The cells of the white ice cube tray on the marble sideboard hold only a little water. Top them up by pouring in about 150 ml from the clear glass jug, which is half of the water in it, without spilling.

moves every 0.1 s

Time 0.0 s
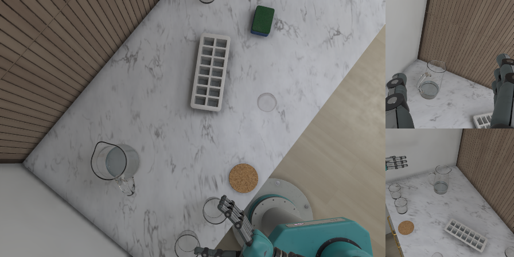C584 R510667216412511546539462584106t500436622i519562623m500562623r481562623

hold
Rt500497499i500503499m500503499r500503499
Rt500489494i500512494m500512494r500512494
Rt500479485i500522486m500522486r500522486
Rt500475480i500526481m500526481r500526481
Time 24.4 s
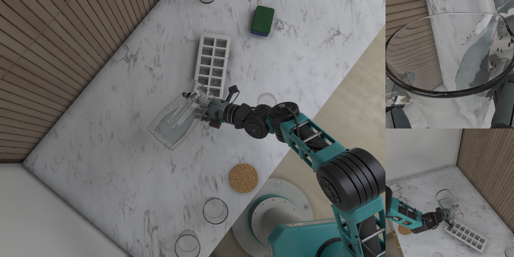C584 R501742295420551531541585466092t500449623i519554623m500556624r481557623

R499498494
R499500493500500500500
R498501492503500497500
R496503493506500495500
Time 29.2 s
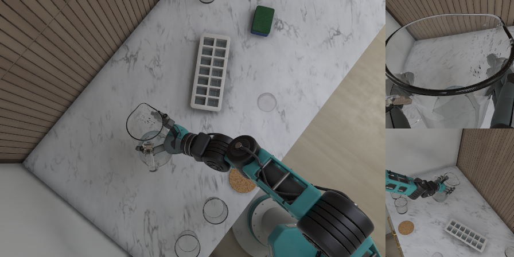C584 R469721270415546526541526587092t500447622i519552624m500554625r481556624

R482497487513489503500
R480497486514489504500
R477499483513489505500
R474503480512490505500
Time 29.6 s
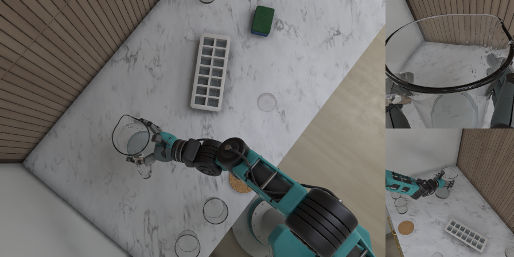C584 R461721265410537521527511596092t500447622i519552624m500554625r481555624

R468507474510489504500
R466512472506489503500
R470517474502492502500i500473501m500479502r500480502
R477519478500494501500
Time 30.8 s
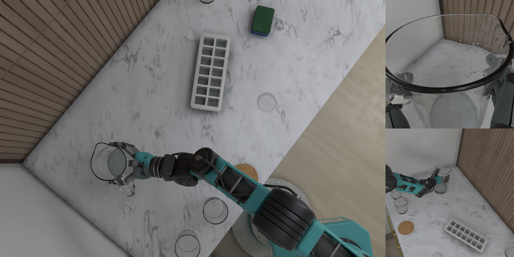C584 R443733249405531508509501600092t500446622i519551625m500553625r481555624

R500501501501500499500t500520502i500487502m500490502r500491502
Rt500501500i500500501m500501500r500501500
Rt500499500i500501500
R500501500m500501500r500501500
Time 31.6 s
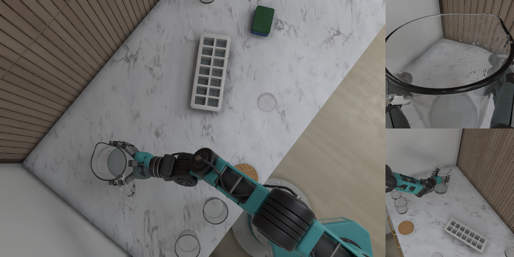C584 R443734250406532508509500600102t500441621i519557624m500558624r481560623

Rt500488498i500512496m500513495r500511496
Rt500489496i500513494m500513493r500512494
Rt500492495m500509495r500508496
Rt500494496i500504498m500504498r500503498
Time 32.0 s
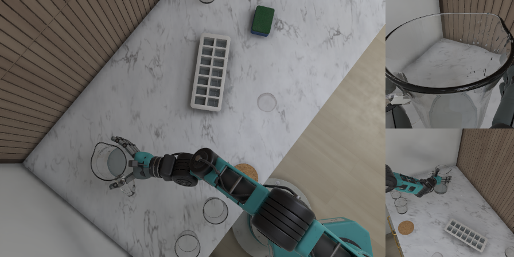C584 R443734249406532508509500600106t500429618i519570619m500571618r481571618

Rt500495496
Rt500498499m500498501r500499501
Rt500501501
hold
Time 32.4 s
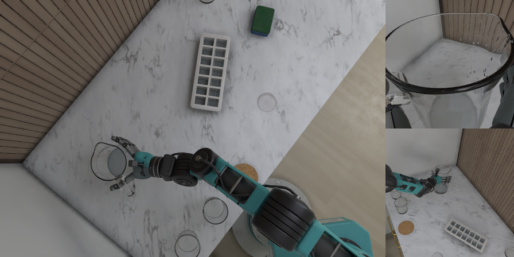C584 R443734249406532508509500600106t500427616i519570619m500570619r481571619

R502500500t500503501r500499500
R507499501500499500500t500502501
R512497502
R517495504500499501500
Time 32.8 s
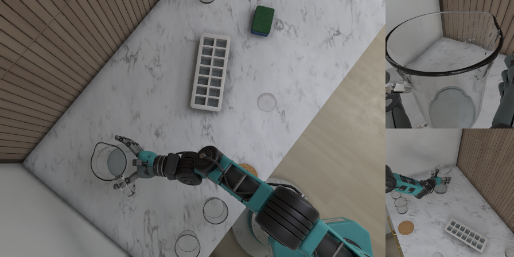C584 R447733250405532507508500600106t500429617i519570619m500570619r481570619

R521493505
R526492508
R528490508500500501500
R529489510500500502500
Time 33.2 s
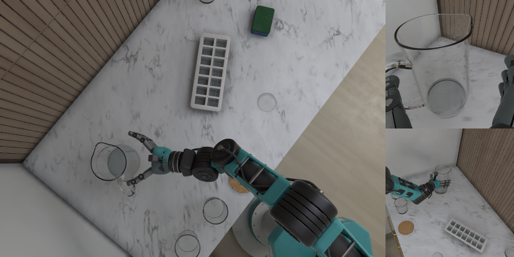C584 R458729253405530507508500600106t500429617i519570619m500570619r481570619

R528487511500500502500
R527487511500501502500
R524488509
R519491507
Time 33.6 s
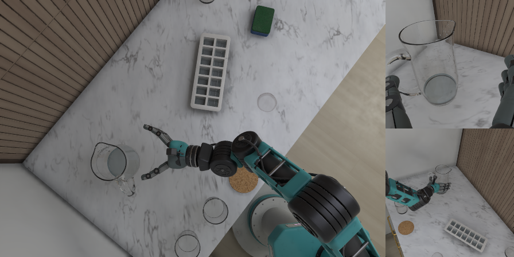C584 R468724257404528508509500600106t500429618i519570619m500570619r481570619

R512493505500500501500
hold
hold
hold
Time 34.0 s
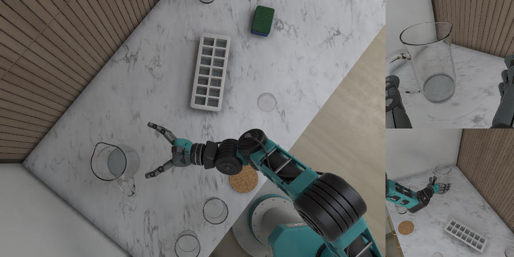C584 R471723258404527508509500600106t500429618i519570619m500570619r481570619

hold
hold
hold
hold
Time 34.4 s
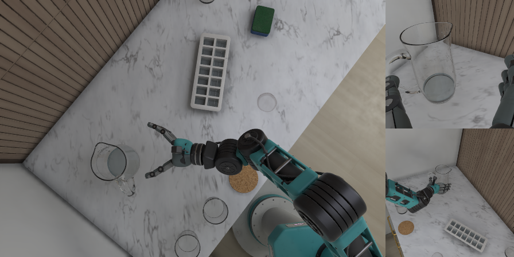C584 R471723258404527508509500600106t500429618i519570619m500570619r481570619

hold
hold
hold
hold
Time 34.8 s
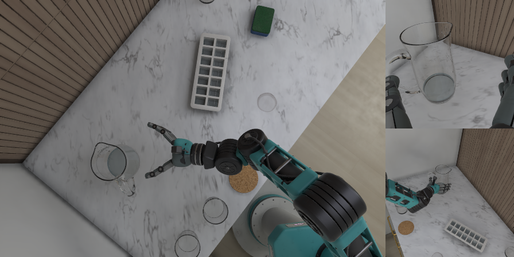C584 R471723258404527508509500600106t500429618i519570619m500570619r481570619

hold
hold
hold
hold
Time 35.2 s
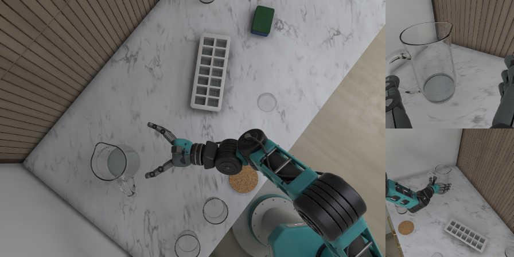C584 R471723258404527508509500600106t500429618i519570619m500570619r481570619

done
